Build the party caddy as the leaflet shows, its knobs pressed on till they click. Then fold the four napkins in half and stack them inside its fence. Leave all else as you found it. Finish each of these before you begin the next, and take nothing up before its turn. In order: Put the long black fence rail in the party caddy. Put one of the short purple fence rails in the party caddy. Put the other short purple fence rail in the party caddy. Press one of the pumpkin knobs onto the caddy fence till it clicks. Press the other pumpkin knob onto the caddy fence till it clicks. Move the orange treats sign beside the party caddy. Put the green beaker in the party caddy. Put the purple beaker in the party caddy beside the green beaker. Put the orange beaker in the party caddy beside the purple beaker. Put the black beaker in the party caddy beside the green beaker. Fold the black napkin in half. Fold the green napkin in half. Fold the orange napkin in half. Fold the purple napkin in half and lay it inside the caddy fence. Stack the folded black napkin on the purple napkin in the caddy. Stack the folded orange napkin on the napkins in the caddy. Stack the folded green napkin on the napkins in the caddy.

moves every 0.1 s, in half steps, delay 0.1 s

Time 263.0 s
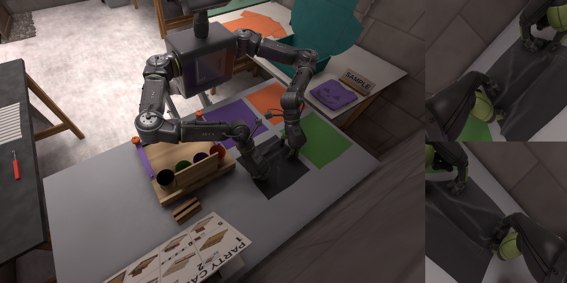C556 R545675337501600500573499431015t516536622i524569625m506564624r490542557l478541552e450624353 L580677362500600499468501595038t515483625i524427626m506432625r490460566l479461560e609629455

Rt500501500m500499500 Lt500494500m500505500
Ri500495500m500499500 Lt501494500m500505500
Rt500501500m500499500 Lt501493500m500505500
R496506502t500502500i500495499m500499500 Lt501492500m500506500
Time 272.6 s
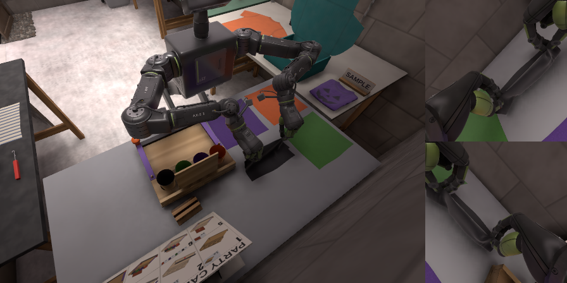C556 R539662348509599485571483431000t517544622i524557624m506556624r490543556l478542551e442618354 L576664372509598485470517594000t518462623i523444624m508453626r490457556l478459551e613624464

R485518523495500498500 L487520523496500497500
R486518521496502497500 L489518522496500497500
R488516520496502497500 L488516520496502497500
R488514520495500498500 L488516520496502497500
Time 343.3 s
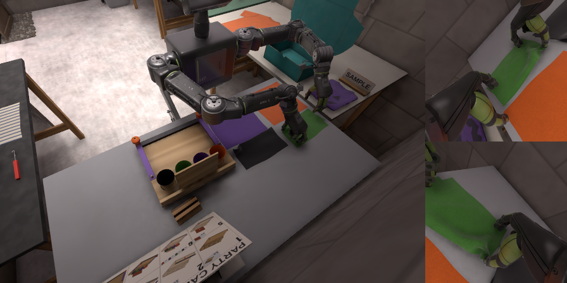C556 R593675384497600505571505430070t515504624i524590625m506589625r490540566l479539560e501629377 L624668424497600504470495595070t515496624i524411626m506411625r490459566l479461560e611627521

hold
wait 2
R498496501 L496500502
R497494499m500504500 L496502502
R497488499m500503500 L495506503
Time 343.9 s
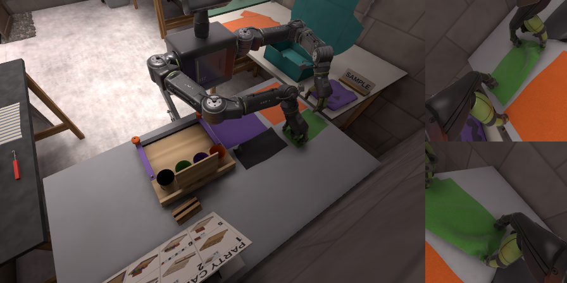C556 R593675383498600505571505430070t515504624i524590625m506590625r490540566l479539560e502629378 L624668424497600504470495595070t515496624i524411626m506411625r490459566l479461560e611627521

R498482501m500499500 L493510504
R498476501 L493514504
R498476501m500497500 L492516502
R498474501e507480505 L492516502
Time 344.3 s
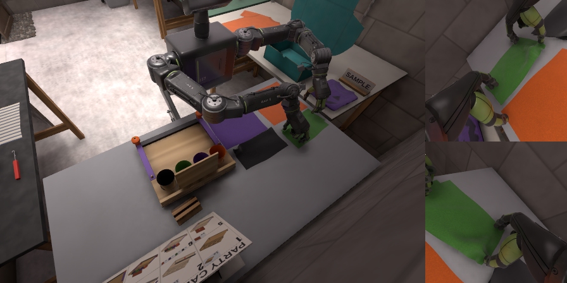C556 R593672383497600505571505430071t515504624i524590625m506591626r490540566l479539560e502628378 L623670425497600504470495595070t515496624i524411626m506411625r490459566l479461560e611627522

R498474501e507474505 L495516503
R497476499e501476502 L498512501
R497480499e505478504 L497510499
R497486499 L497508499
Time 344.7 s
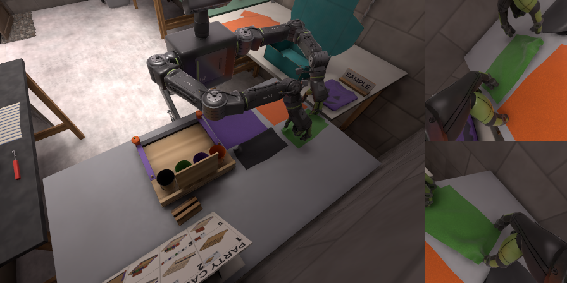C556 R594667383497600505571505430070t515504624i524590625m506589625r490540566l479539560e502623378 L622674425497600504470495595070t515496624i524411626m506411625r490459566l479461560e611627522

R496492502
L498496501
hold
hold
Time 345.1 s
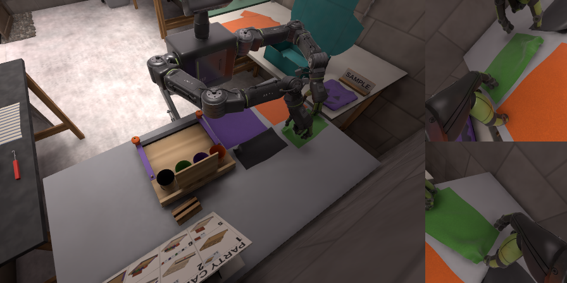C556 R594665383497600505571505430070t515504624i524590625m506589625r490540566l479539560e502621378 L622675425497600504470495595070t515496624i524411626m506411625r490459566l479461560e611628522

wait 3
L497500499
hold
L498500501
L496500505
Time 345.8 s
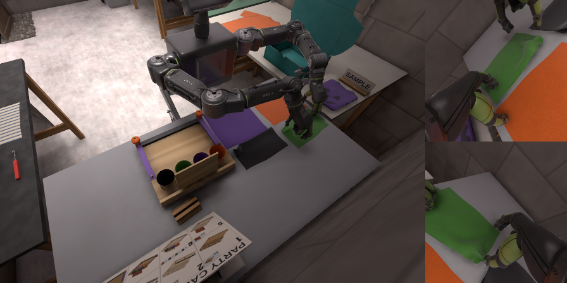C556 R594665383497600505571505430070t515504624i524590625m506589625r490540566l479539560e502621378 L622676425497600504470495595070t515496624i524411626m506411625r490459566l479461560e611628522

L496500509
L496500509
L496500509
L494500510
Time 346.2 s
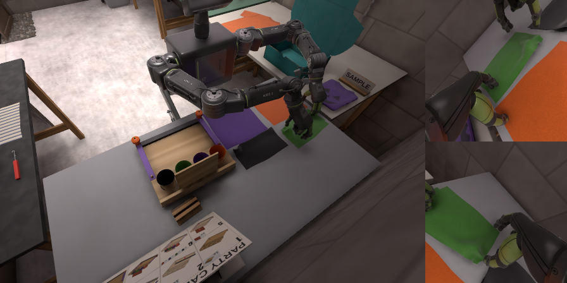C556 R593665383497600505571505430070t515504624i524590625m506589625r490540566l479539560e502621378 L622676426497600504470495595070t515496624i524411626m506410625r490459566l479461560e610628523

L494500510
L496500509m500502500
L496500509
L496498509
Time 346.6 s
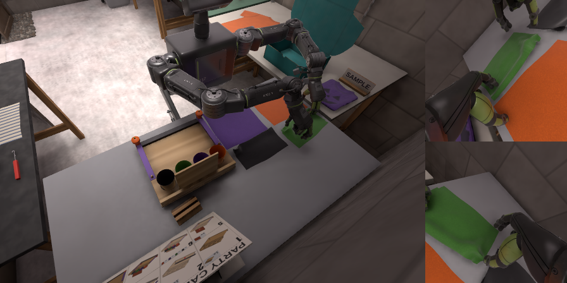C556 R593665383497600505571505430070t515504624i524590625m506589625r490540566l479539560e502621378 L621676428497600504470496595071t515496624i524411626m506409625r490459566l479461560e609628525

L496498509m500503501
L497500506
hold
L496500502
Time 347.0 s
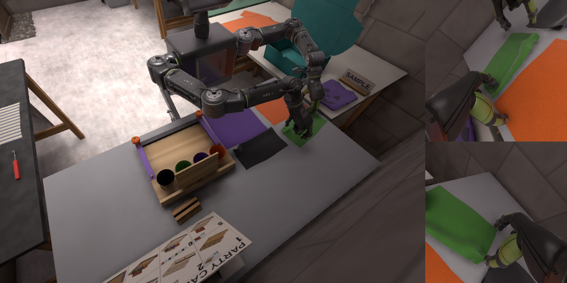C556 R594665383497600505571505430070t515504624i524590625m506589625r490540566l479539560e502621378 L621676429497600504470496595070t515496624i524411626m506410625r490459566l479461560e609627527

hold
Rt500506500i500494500m500495500
R496496505 L498498501
R492496511t500506500i500495500m500495500 L498494501m500503500
R487494518m500499500 L497488499
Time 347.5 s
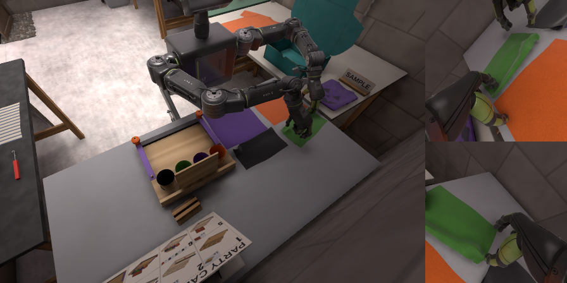C556 R593665384497600505571505430060t515509624i524584625m506585625r490540566l479539560e502621378 L621676430497600504470496595070t515496624i524411626m506411626r490459566l479461560e609627527

R482494525t500507500i499497500m500497499r500500499l500500499 L496480497
R477494530497500499500t500503500i500498500r500500499 L498474496m500499500
R477494534t500508500i500495500m500495500r500500498l500500498 L499472498t500494501i500504500m500505500
R476492537t500498500i501500500m500500501r500500501l500500501 L499474498
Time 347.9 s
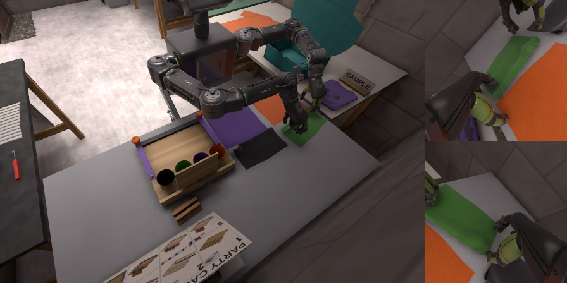C556 R590665389498600504571504430052t515514624i524582625m506582625r490540565l479539559e501621377 L621672429497600504470495595069t515496624i524411626m506413626r490459566l479461560e609627526

R476492540i500501500 L495476496t500495500i500504500
R475494538i500502500 L493476495499500498500t500497500i500504500
R476494537e501488502 L493478495t500502500i500499500
R479492533 L493482495t500497500i500502500m500503499l500500499
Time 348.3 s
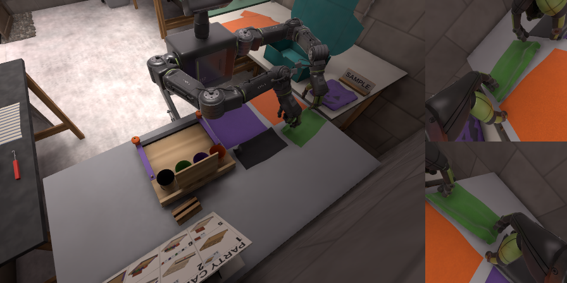C556 R585664397498600503571504430054t515513624i524582625m506582626r490540566l478539560e500620376 L621668428498600504470496595057t515490625i524416626m506418626r490459566l479461560e609627525

R482494530 L491484496t500498500i500502500m500501500l500499500
R486498521500500500500 L492488497t500495500m500502500l500500499
R491496514 L495490498t500501500i501500500m500499500l500500501
R494496505 Lt500501500i500501500
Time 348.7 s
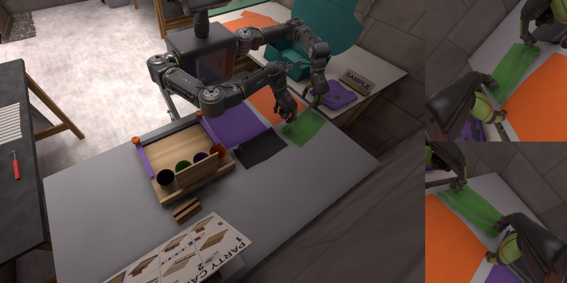C556 R582663403498600503571504430054t515512624i524582625m506582626r490540566l478539560e500618376 L620665427498600504470496595053t515487625i524418626m506420625r490459566l479461559e610626524

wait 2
R498498501
hold
Ll500500499
B496500500
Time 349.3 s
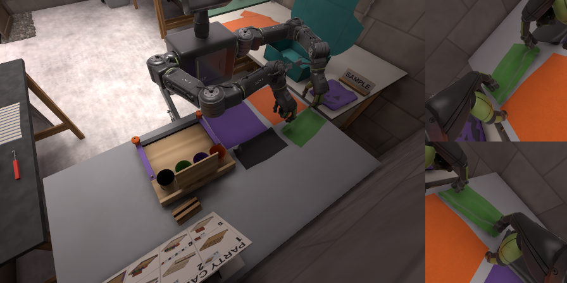C556 R582663403498600503571504430054t515512624i524582625m506582626r490540566l478539560e500618376 L620665427498600504470496595055t515488625i524418626m506418625r490459566l478461560e610626524

B484501500
B468502499
R493492508497500499500 B454503499
R492492511 B449504499
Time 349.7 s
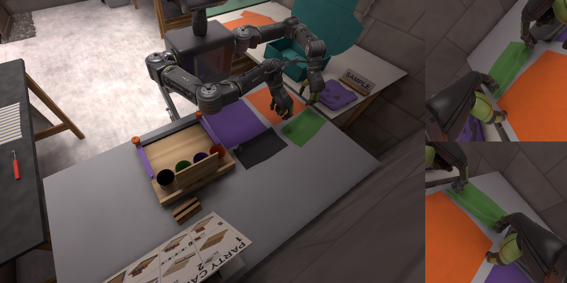C556 R577663410498600504571504430054t515512624i524582625m506582626r490540566l478539560e497618382 L615665434498600504471495595055t515488625i524418626m506418625r490459566l478461559e607626530

L497496504499500498500 B451504499
L502502495 B462503499
B478501499
hold
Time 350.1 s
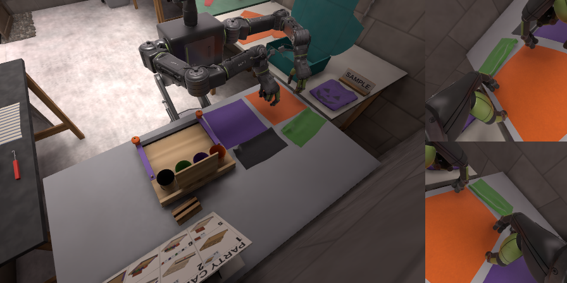C556 R567662429498600502571503430054t515512624i524582625m506582626r490540566l478539560e487618400 L606664453499600503471497596055t515489625i524418626m506418625r490459566l478461559e598626547

R502504487
hold
hold
hold
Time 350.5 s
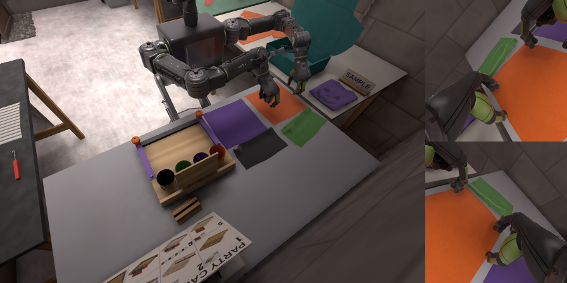C556 R568663427498600503571504429054t515512624i524582625m506582626r490540566l478539560e486618401 L606665451498600504471496596055t515489625i524418626m506418625r490459566l478461559e597626548

hold
hold
hold
R498502501 L498502501
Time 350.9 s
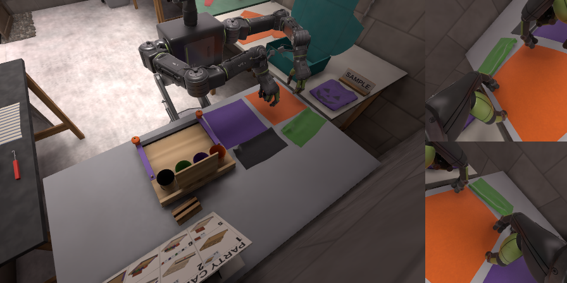C556 R568663428498600503571503430054t515512624i524582625m506582626r490540566l478539560e486618401 L606665452498600504471496596055t515489625i524418626m506418625r490459566l478461559e597626549

R495506503 L495506503
R494514505 L493512504
R492520506 L491518505
R493526508 L490524507
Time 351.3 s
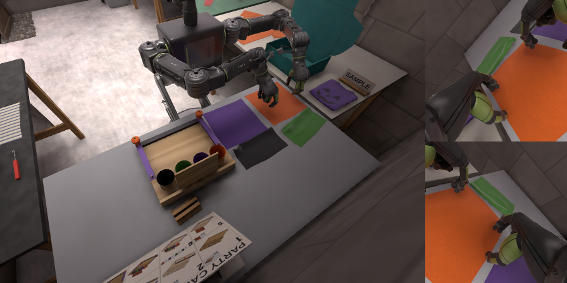C556 R567665428498600502571503429054t515512624i524582625m506582626r490540566l478539560e486619401 L605667452498600504471496596055t515489625i524418626m506418625r490459566l478461559e597626549

R493526508502498499500 L490526507
R495524507 L494524505
R495522503 L495518503
R496516502 L496514502
